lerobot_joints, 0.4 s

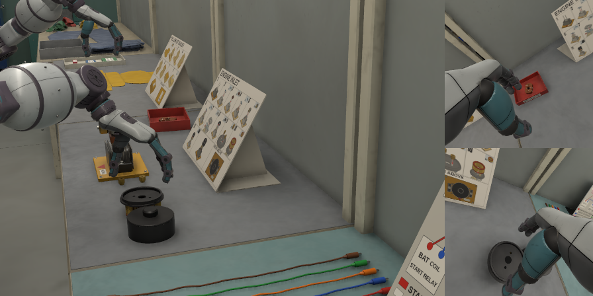R joints 142 86 -117 131 -129 77 -98, 598 -442 111, 0 0 -100, 86 -52 0, 119, tips 21 -14 151, 34 130 154, 9 130 155. L joints 95 71 -36 127 73 -93 44, 615 337 305, 0 0 -100, -100 5 0, 80, tips 21 -8 153, 34 -108 155, 9 -108 154. Torso joints 383. Base. Camera 382 -1827 628, 28 91 -31, 95 -31 -3
{"right_j1.pos": 142.2, "right_j2.pos": 85.8, "right_j3.pos": -116.5, "right_j4.pos": 131.0, "right_j5.pos": -129.2, "right_j6.pos": 77.4, "right_j7.pos": -98.0, "right_grip.pos": 100, "right_thumb_x.pos": 21.0, "right_thumb_y.pos": -13.7, "right_thumb_z.pos": 151.5, "right_index_x.pos": 33.8, "right_index_y.pos": 129.9, "right_index_z.pos": 153.6, "right_middle_x.pos": 8.9, "right_middle_y.pos": 130.3, "right_middle_z.pos": 154.8, "left_j1.pos": 94.7, "left_j2.pos": 71.4, "left_j3.pos": -35.6, "left_j4.pos": 127.2, "left_j5.pos": 73.4, "left_j6.pos": -93.1, "left_j7.pos": 44.0, "left_grip.pos": 67, "left_thumb_x.pos": 21.1, "left_thumb_y.pos": -8.2, "left_thumb_z.pos": 153.3, "left_index_x.pos": 33.6, "left_index_y.pos": -108.2, "left_index_z.pos": 154.5, "left_middle_x.pos": 9.1, "left_middle_y.pos": -108.3, "left_middle_z.pos": 154.4, "t1.pos": 382.8, "forward.pos": 0.0, "left.pos": 0.0, "turn_left.pos": 0.0}

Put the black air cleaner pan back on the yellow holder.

{"right_j1.pos": 140.5, "right_j2.pos": 85.6, "right_j3.pos": -117.1, "right_j4.pos": 130.9, "right_j5.pos": -131.1, "right_j6.pos": 76.2, "right_j7.pos": -96.8, "right_grip.pos": 100, "right_thumb_x.pos": 21.0, "right_thumb_y.pos": -14.1, "right_thumb_z.pos": 152.4, "right_index_x.pos": 33.7, "right_index_y.pos": 130.0, "right_index_z.pos": 153.8, "right_middle_x.pos": 8.9, "right_middle_y.pos": 130.5, "right_middle_z.pos": 154.8, "left_j1.pos": 94.7, "left_j2.pos": 71.3, "left_j3.pos": -35.6, "left_j4.pos": 127.2, "left_j5.pos": 73.4, "left_j6.pos": -93.2, "left_j7.pos": 44.0, "left_grip.pos": 67, "left_thumb_x.pos": 21.2, "left_thumb_y.pos": -7.9, "left_thumb_z.pos": 153.3, "left_index_x.pos": 34.1, "left_index_y.pos": -108.3, "left_index_z.pos": 154.5, "left_middle_x.pos": 9.1, "left_middle_y.pos": -108.4, "left_middle_z.pos": 154.5, "t1.pos": 382.8, "forward.pos": 0.0, "left.pos": -0.1, "turn_left.pos": 0.0}
